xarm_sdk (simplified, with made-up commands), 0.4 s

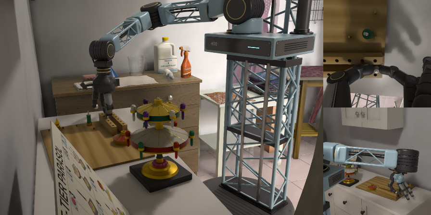R 589 -298 844, 1 1 -100, -26 -97 -1, 10, tips 0 -20 157, 30 121 160, 0 14 160, -30 121 160. Base. Camera 1204 899 1283, -58 -76 -30, -79 61 -2
arm.set_servo_cartesian([589.5, -297.9, 843.8, -179.5, -0.3, -15.2])
arm.set_gripper_position(58)
arm.move_thumb(0.0, -19.5, 157.4)
arm.move_index(30.3, 121.0, 160.0)
arm.move_middle(0.0, 14.1, 159.7)
arm.move_ring(-30.3, 120.8, 160.3)
base.move(0.0, 0.0, 0.0)

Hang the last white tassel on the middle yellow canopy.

arm.set_servo_cartesian([589.7, -297.8, 843.8, -179.5, -0.3, -15.3])
arm.set_gripper_position(0)
arm.move_thumb(0.0, -17.4, 156.5)
arm.move_index(30.3, 109.6, 168.7)
arm.move_middle(0.0, 10.3, 158.0)
arm.move_ring(-30.3, 110.9, 167.7)
